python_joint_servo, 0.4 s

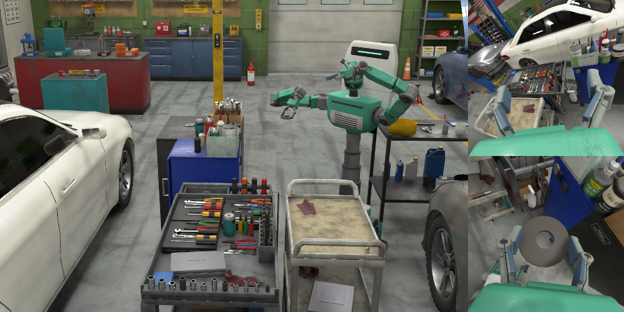R joints 88 54 119 134 66 94 65, 477 -242 675, 70 10 -71, 14 -99 0, 76. L joints 146 46 80 99 -91 -52 -148, 550 196 1015, 89 -38 -26, -44 -88 -19, 116. Torso joints 345. Base. Camera 3073 2272 1643, -60 -72 -33, -77 64 0
right.servo_j([1.537, 0.946, 2.085, 2.344, 1.152, 1.646, 1.142])
right.gripper.move(0.076)
left.servo_j([2.550, 0.801, 1.392, 1.731, -1.596, -0.901, -2.580])
left.gripper.move(0.116)
torso.move(0.345)
base.move(0.000, 0.000, 0.000)

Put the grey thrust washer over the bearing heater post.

right.servo_j([1.541, 0.936, 2.082, 2.342, 1.151, 1.653, 1.146])
right.gripper.move(0.067)
left.servo_j([2.548, 0.809, 1.392, 1.733, -1.595, -0.897, -2.585])
base.move(-0.032, -0.025, -0.181)
